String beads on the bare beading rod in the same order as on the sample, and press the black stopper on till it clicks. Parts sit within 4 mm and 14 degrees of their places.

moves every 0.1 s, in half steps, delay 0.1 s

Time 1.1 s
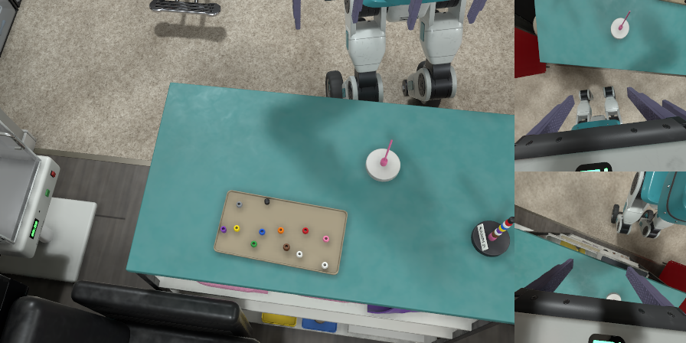C566 R526787471500600500600500507128e474736522 L591776458500600500400500492128e661721483

hold
B505500501
B518500505
B533500509
B545500512
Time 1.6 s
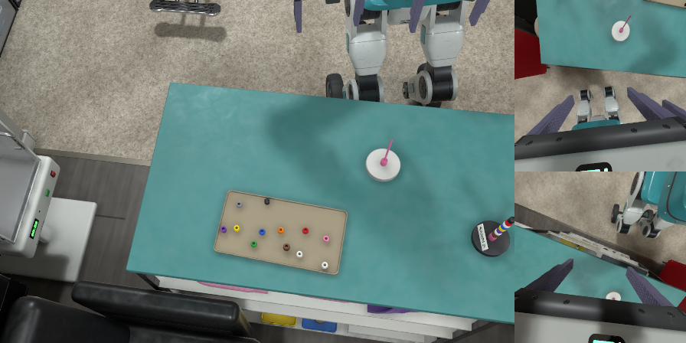C566 R527787466500600499600500508128e474736519 L592776454500600499400500492128e661721480

B550501512
B546501511
B534500509
B518500505
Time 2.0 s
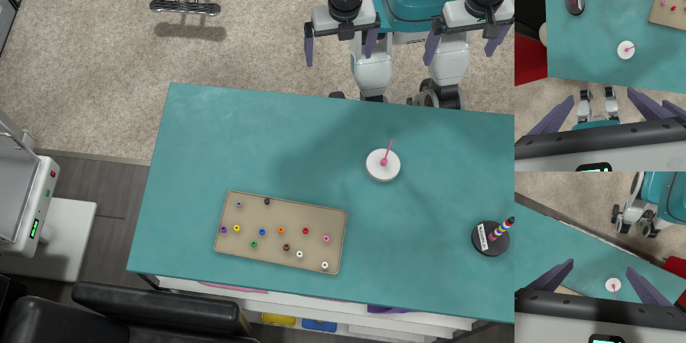C566 R532788442500600500599500512128e478736494 L598777432500600500401500488128e666721462

hold
hold
hold
hold
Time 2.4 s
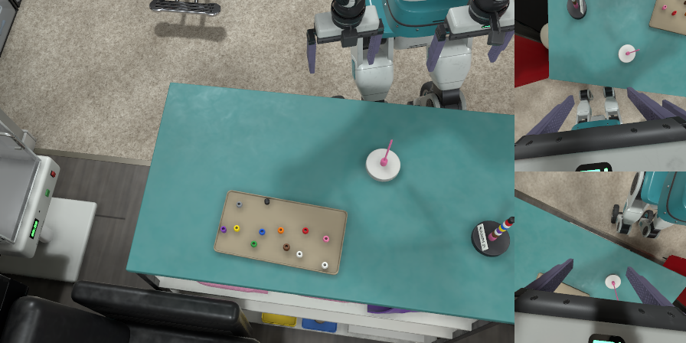C566 R533787440500600500599500512128e478736488 L598776430500600500401500488128e667721458

hold
hold
hold
hold
R497500496498504499500
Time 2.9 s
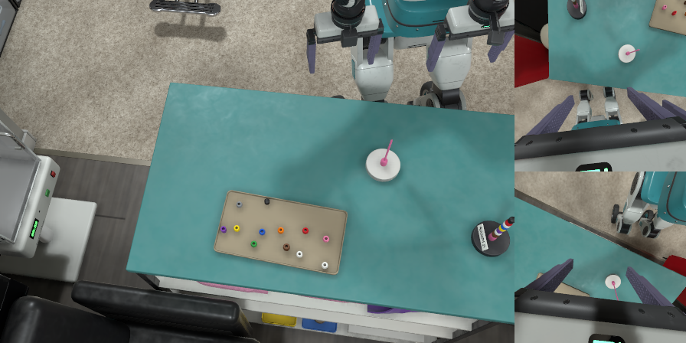C566 R533787440500600500599500512128e478736489 L598776430500600500401500488128e667721458

R492498493496512498500
R488498489497520496500
R484498484496526495500e493508512
R478498479494534494500e491512516
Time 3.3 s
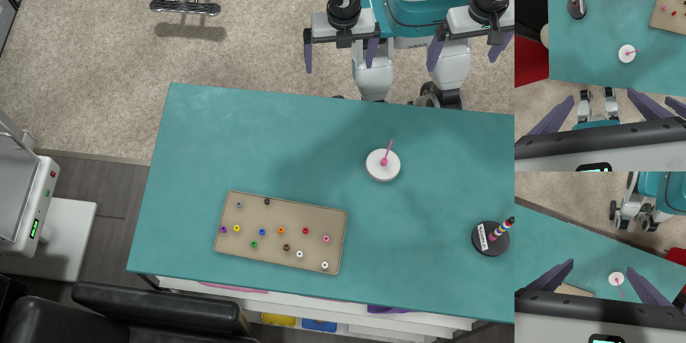C566 R531787438502600498600498501128e477738489 L598776430500600500401500488128e667721458

R475498475493540492500e489520517
R470500472492546489500e487526516
R465500469493552487500e486528517
R462502465494558485500e487532516
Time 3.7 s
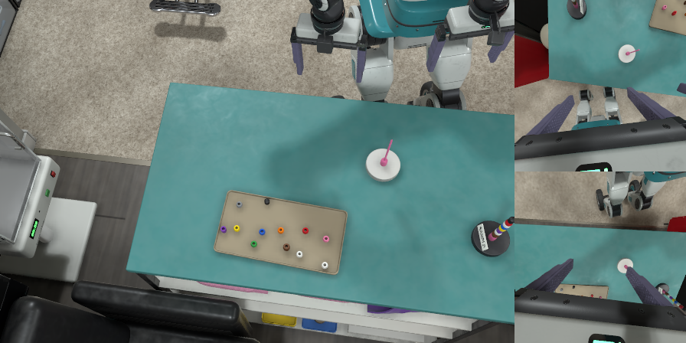C566 R525787432508599491595490470128e475742493 L598776430500600500401500488128e667721458

R460506464494562485500e488534514
R458510461495566484500e487538511
R457514458497568480500e488542505
R458518456499570477500
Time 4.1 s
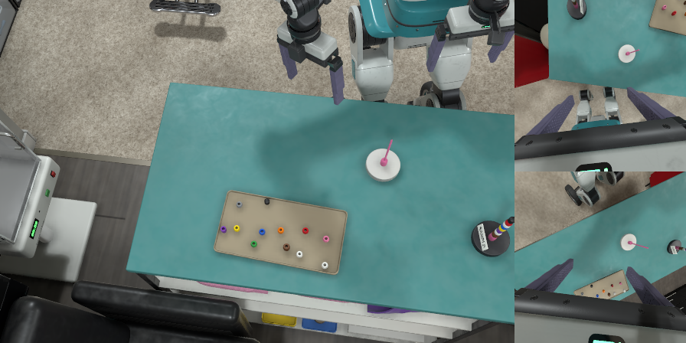C566 R516788424514597482568477430128e472750496 L598776430500600500401500488128e667721458

R461522455501572478500
R464526453504572477500e495540488
R471528450505572478500e495546479
R475530445506570476500e498544471
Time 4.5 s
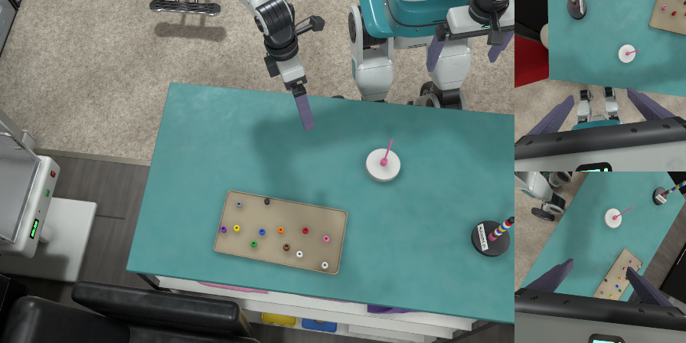C566 R508793414520595475517471406128e470760495 L598776430500600500401500488128e667721458

R482532442508570477500e502540467
R487532440509568480500e505536462
R493530439510566482500e509528459 Le500494500
R496526436509566484500e511518456 Le499498502
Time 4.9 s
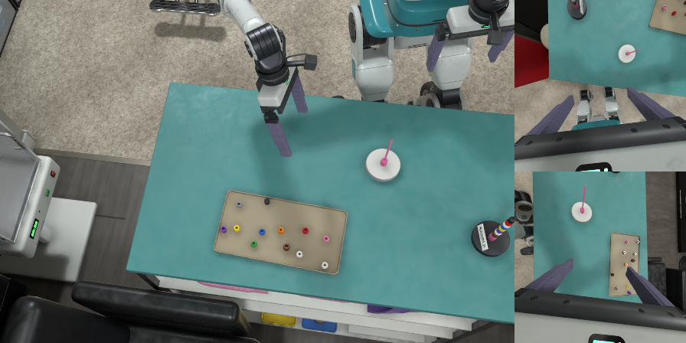C566 R504800401522593470463480409128e471770487 L598776430500600500401500488128e667721458

R500518434508566486500e514512450 Le498500504
R503516436507562488500e515504451 Le498500504
R503510436505560491500e517498452
R503502437503558495500e519490453 Le500506496
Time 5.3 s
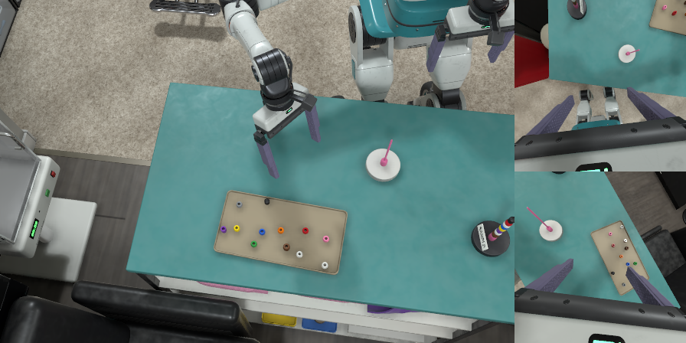C566 R504805387516593467423491436128e474773476 L598776430500600500401500488128e667720459

R502494439499556497500e520482456 Le500508496
R498486442496554498500e519478461 Le501506498
R495480447494552499500e519472465 Le498500499
R490474451492548502500e520472468
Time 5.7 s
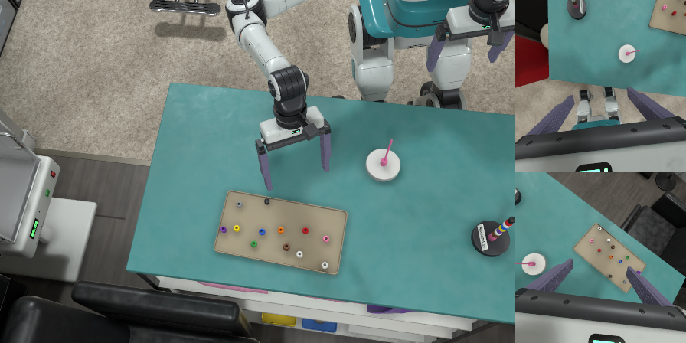C566 R504803374504593463404493473128e479769466 L598776430500600500401500488128e667721458

R487468454489544503500e519466474
R486466458487542502500e518468476
R484464464487540502500e518468480
R488470468488536500500e517470482
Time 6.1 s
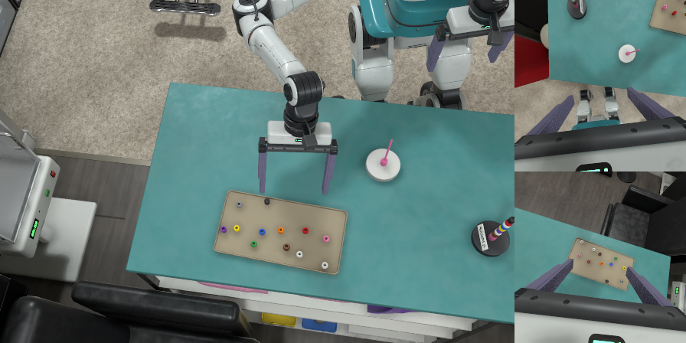C566 R502796364489590457401491507128e483763459 L598776430500600500401500488128e667721458

R495478472489532496500e515476485
R502488476490526492500e512478491
R503496481493520492500e510482494
R505498487495514493500
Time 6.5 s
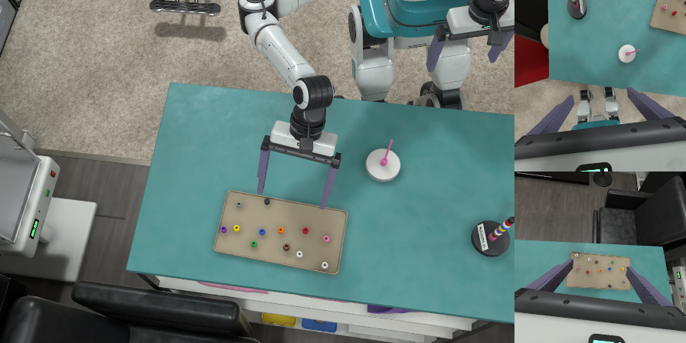C566 R501792358482587454405496530128e486757456 L598776430500600500401500488128e667721458

R505500491497510496500
R503500495499506497500
R501500498
hold
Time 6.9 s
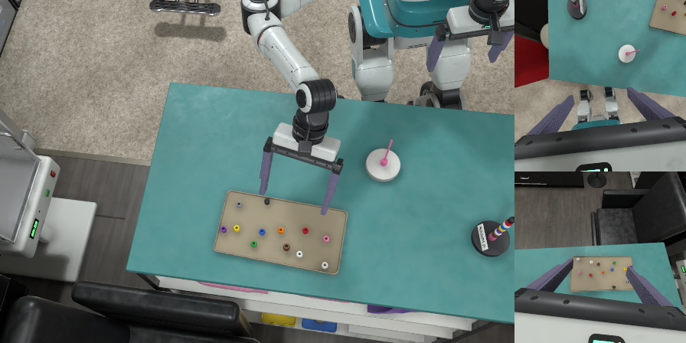C566 R502792357482587454407500537128e488755455 L598776430500600500401500488128e667721458

hold
hold
R498516495500500500460 L511500504
R494536490498500499460 L522500510
R491558484498500499460 L540500515
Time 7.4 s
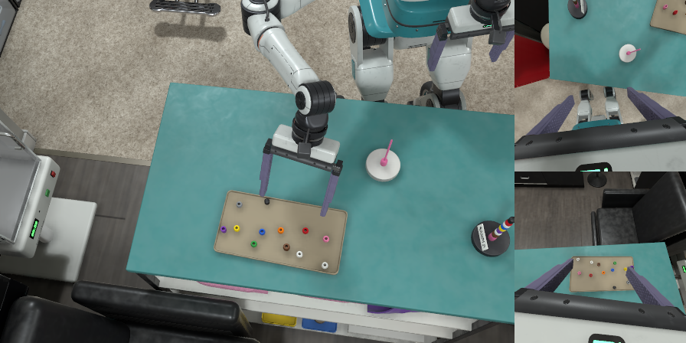C566 R501794356482587454407500537128e488756454 L600776431500600500401500488128e668721458

R490576481 L556500522
R490588476e501522494 L570500527e573492517
R489592474499500502460 L575498530e577494522
R487594474499500502460 L578498532e578500525
